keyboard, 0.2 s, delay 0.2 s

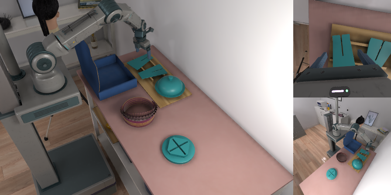R -25 1019 1438, 10 99 11, 70 0 -72, 100. Base. Camera 1097, 0 70 71, 100 0 0

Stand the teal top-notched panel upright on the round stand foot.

> a1 f17 s1
